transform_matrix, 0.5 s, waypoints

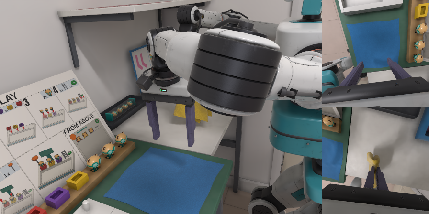R 424 -26 147, 0 0 -100, 6 -100 0, 9. L 363 268 116, 0 -8 -100, 100 1 0, 90. Base. Camera 110 786 459, 44 -80 -40, -89 -45 -8
right matrix: 0.998 0.064 0.004 0.424 0.064 -0.998 -0.001 -0.026 0.004 0.001 -1.000 0.147; gripper: 0.009
left matrix: -0.010 1.000 0.002 0.363 0.996 0.010 -0.083 0.268 -0.083 0.001 -0.997 0.116; gripper: 0.090
base: 0.000 0.000 0.000

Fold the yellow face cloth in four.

right matrix: 0.997 0.072 -0.003 0.426 0.072 -0.997 0.004 -0.088 -0.002 -0.004 -1.000 0.122; gripper: 0.004
left matrix: -0.017 1.000 0.006 0.363 0.996 0.017 -0.090 0.268 -0.090 0.005 -0.996 0.116
